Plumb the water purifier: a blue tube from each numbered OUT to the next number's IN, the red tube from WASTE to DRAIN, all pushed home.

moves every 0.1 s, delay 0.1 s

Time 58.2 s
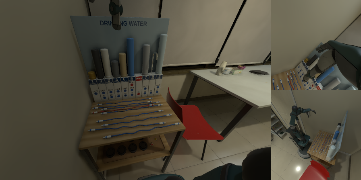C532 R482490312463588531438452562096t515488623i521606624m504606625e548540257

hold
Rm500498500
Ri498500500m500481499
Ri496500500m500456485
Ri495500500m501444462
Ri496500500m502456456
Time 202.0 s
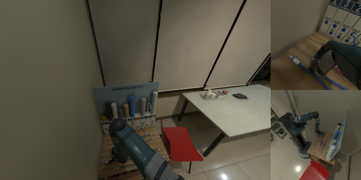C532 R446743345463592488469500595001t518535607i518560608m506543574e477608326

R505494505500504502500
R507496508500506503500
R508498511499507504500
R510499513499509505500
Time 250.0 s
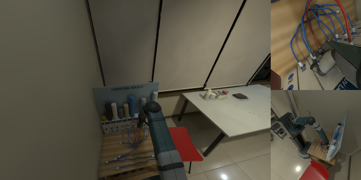C532 R523724413552573545425564483001t518534606i520557608m506546562e524595347

Rt501511495i502487492
Rt501513494i502486491
Rt502514493i504484489
Rt502517491i504482487
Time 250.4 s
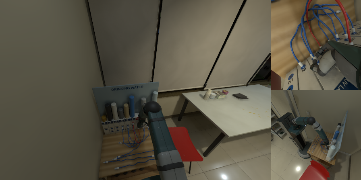C532 R523724413552573545425564483001t517534606i519556608m506546562e524595347

hold
R500499501500499500500
R500499504
R500499506
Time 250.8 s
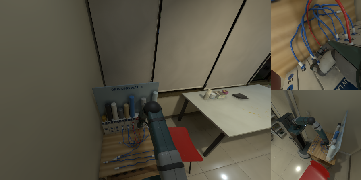C532 R523724413551573545425564482001t518534606i519556608m506546562e524595347

R499499508
R499498509
hold
hold
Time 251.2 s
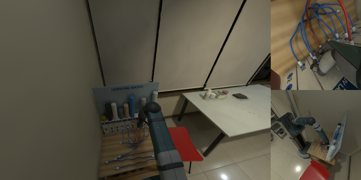C532 R523724415551573545425564482001t518535606i519556608m506546562e524596347

R499498503
R499499501
hold
hold
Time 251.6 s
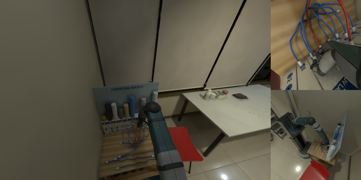C532 R522724414551573545425564482001t518535606i519556608m506546562e524596347

R500500501t501513494i503486491
R500500500t500504498i501495497
Rt500499500i500501500
Rt500497500i500503500
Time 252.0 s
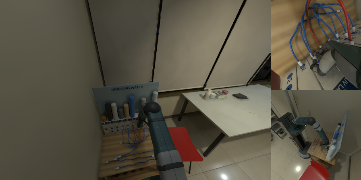C532 R523724414551573545425564482002t518534606i519557608m506546562e524596347

Rt500495502i500504500
Rt500496501
R501500499501500500500t500498500i500502500
R501500497502499500500t500501499i499503500m500499505
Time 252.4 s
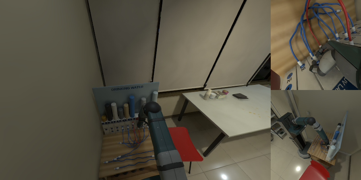C532 R522724414551573546425564482008t518530607i519561608m506546562e524596347

R501500494504498500500m500498507
R502501492505497500500m500498507
R503502491506497500500m500499507
R503501492506497500500m500500505
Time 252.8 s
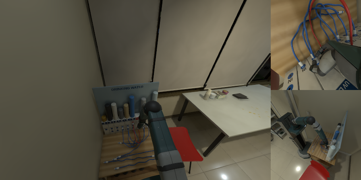C532 R523724412550570552426565484007t518531606i518563608m506543569e524594346

R502500494504498500500
R501500496503498500500
Rm500500501
R500500499
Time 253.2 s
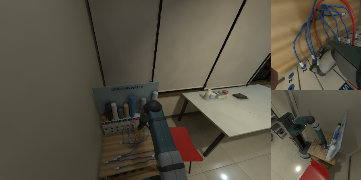C532 R524724410548566558426566486007t518531606i518563608m506543573e524592346

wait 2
Rt500505500i501495500
hold
Ri501495500
Ri501494500
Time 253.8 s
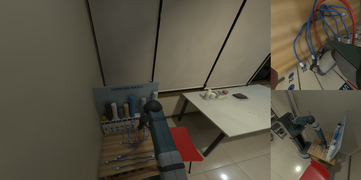C532 R524724410548566558426566486004t518533606i518561608m506543574e524592345

Ri500495500
Rt500501500i500495500
Rt499502500i500494499
Rt500503500
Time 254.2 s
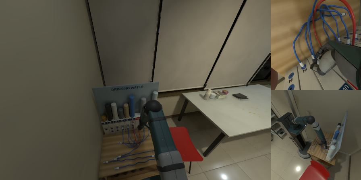C532 R524724410548566557426566486000t518536607i519555609m506543574e524592345

Rt500504500i501497499
Rt500500499
Rt501506496i502493495m500500499
R501500500t501511493i502488492m500500497
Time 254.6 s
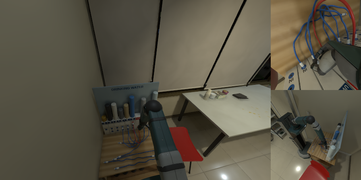C532 R524724410548566557426566486000t518537607i519554609m506543574e524591346

Rt502515491i503485489
R500501500i502485490m500500497
R500501501m500500497
R499500504i503486491m500500497
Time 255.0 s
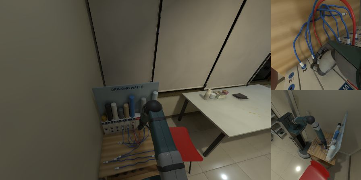C532 R524724410548566557426566486000t518537606i519553608m507543571e524592346

R498499508t501514492m500500497
R498498512t501513493m500500497
R497497516t501512494i503488493m500500497
R497497519t501513494i503487493m500500497
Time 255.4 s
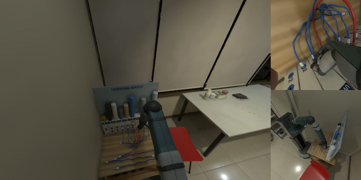C532 R523725412548566557426566485000t518537605i519553607m507544567e524593347

R497496521i503487493
R498497518t501514493i503487492m500501498
R498497515
R500498506m500501498
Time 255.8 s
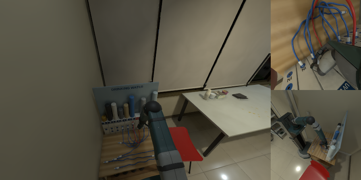C532 R523724414548567557427566485000t519537605i519553607m507544564e524594347

R501499497
R501500497
hold
R502500500t501513494i503488493
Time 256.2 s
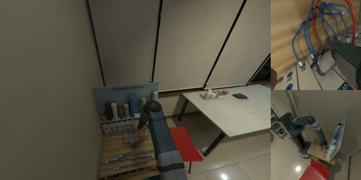C532 R523724411548566558426566486000t518537605i519552607m507545563e524592346

Rt501514493i503487492
Rt501512494i503488493
Rt501514493i503487492
Rt501511494i502490493m500500501
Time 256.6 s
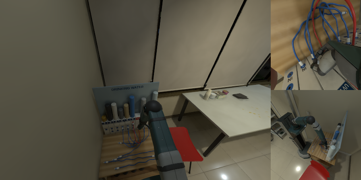C532 R524724411548566558426566486000t518537605i519553608m507545563e525592346

Rt500503498i500499497m500499505
Rt500494501i499510500m500501508
Rt499491503i498512501m500499510
Rt499489503i498513501
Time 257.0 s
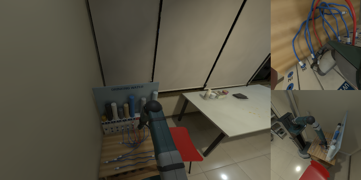C532 R524724412548566557426566486000t518537605i519555607m507544567e525592346

R499500499t499494500i499506500
Rt500498499i500502500
Rt500501499i500499500
hold
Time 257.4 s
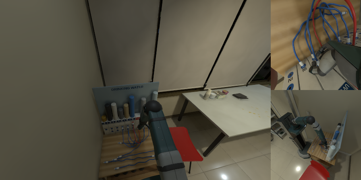C532 R524724411548566557426566486013t517527607i517567608m507543574e524592346

hold
R499497499
R499493497
R498487494
R497479491500501501500
R497468492500505502500
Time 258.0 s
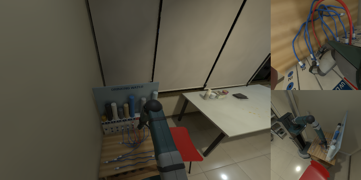C532 R523721410548566558426566486011t517528606i517566608m507543574e524589344

R498459495501510505500
R493454491501519509500
R485452482502528514500
R476464471502534519500
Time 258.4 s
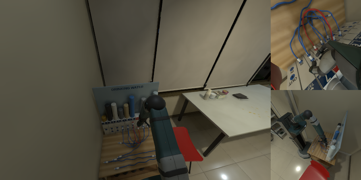C532 R521705406551569550420560499011t517528606i517566608m507543574e524575337

R468483462502536522500
R464498458501537525500
R463504456500536526500
R463508456499535527500
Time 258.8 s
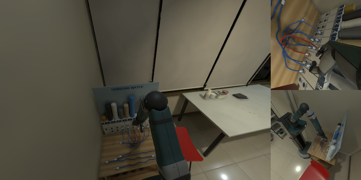C532 R511696393549582529415537538011t517528606i517566608m507543574e520564326

R463513455498535529500
R464523458496533529500
R467535462495531529500
R469543464494529529500
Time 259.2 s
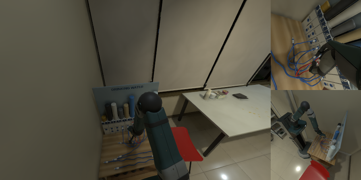C532 R492703371516598506442504581011t517528606i517566608m507543574e513564324

R470546465493527529500
R472544467493525528500
R475540469492522526500
R479535474492518523500
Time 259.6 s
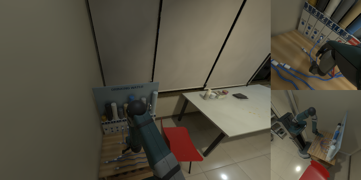C532 R480719357480598498474496597011t517528606i517566608m507543574e499584333

R483530479493514519500
R488524486495510514500
R494519493497507509500
R498512497498504505500
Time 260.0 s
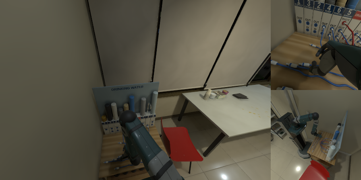C532 R470734347449586497501504600011t517528606i517566608m507543574e489604335

R500505499
hold
hold
R497502500501498500500
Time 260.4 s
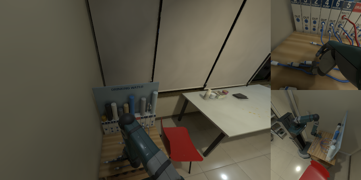C532 R470737346445584498504506600011t517528606i517566608m507543574e488608336

R493504500502497500500t501503499i501496499
R490506500503496500500t500502500i500498500
R490508499504495500500t501505498i501495498m500500499
R493509499t500499500i499500500m500500501
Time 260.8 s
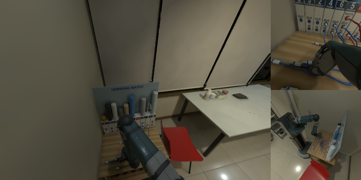C532 R467740346445584498500502600008t518530606i518563607m507543574e486610335

R495509500501498500500t500504498i501495498m500500499
R498508500t500499501i500502501m499500501
R499505500t500499501
R499503503
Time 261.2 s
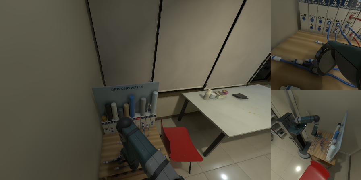C532 R465743346446584498497500600005t518532605i518561607m506543574e485615335

R499502506500501500500
R499502510
R499502512500502500500
R502503511500502500500
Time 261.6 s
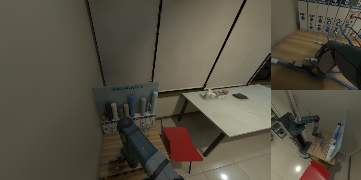C532 R464744349446584499498500600008t518530606i518564608m506543574e485615335

R505504509500502500500
R505504506500502500500
R504503503
R503503502t497501500
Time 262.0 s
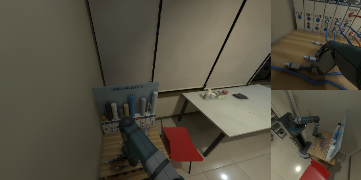C532 R465745352446584500501501600009t520529607i518564607m506543574e487616337

hold
Rt495502500i499500501
Rt495502499
Ri499501501
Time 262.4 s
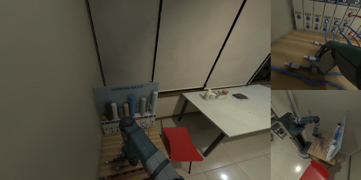C532 R466745353446584500502501600009t520529607i518563607m506543574e488616337

R501500500t494502499
R501498500t494502499
R503498500501500500500t495502499
R505499500501501500500
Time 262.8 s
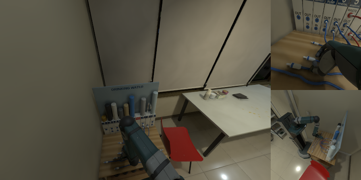C532 R466745353446584501502501600008t516530606i518564608m506543574e488615337

R503503500
R501506499t499501500
R500505499t500501500
Rt500499501
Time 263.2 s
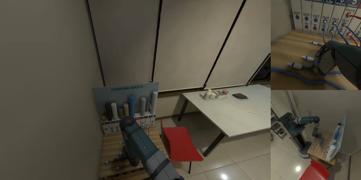C532 R467745353446584501503500600006t516532605i518564608m506543574e488616338

hold
hold
Rt502503502i501495500
hold
Rt502503501i501494499
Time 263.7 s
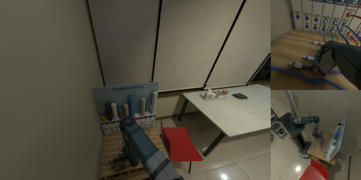C532 R467745352446584500502501600003t516534606i518562608m506543574e488616338

Ri500494500
Ri500495500
Rt500498501i500495500
Rt500497501i501495500
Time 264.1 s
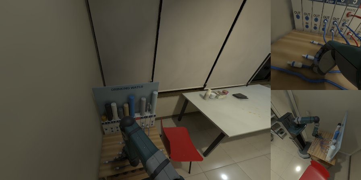C532 R467745352446584501502501600000t518535606i518556608m506543574e488616338

Ri501495499
Ri501495499
Rt500499500i501495499
Rt500502500i500498499
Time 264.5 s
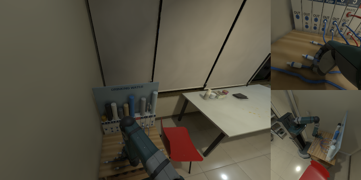C532 R467745352446584501502500600000t518533606i519552608m506543574e488616338

Rt501508497i501493496m500500498
Rt501514494i502489492m501500497
Rt502515492i503486490
R500500502m500500497
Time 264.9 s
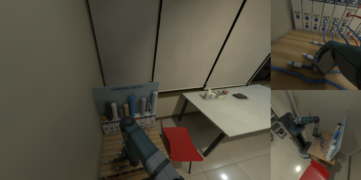C532 R467745352446584501502500600000t518535606i519551608m506543572e488617338

R501495502t501515493m500500497
R500487501m500500497
R500477500500501501500t501513494i503488492m500500497
R501468499499502501500t501509496i502492495m500500497
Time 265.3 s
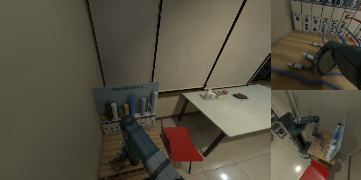C532 R468742352446584501503500600000t518536606i519551608m507543569e489614337

R504460499498503501500t500507497i501493496m500500497
R515456498496506501500m500500497
R533456495494511502500t501509496i502491494m500500497
R547460494494516503500t501511495i502490493m500501498
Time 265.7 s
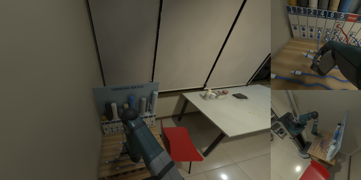C532 R473724352444583502510505599000t518535606i519551608m507543565e493597335

R555467494493519504500t501512494i502489492
R559481497493522504500t501513493i503488491m500501499
R563500500493525504500t501515492i502486490m500501499
R565514504494527504500i503486489
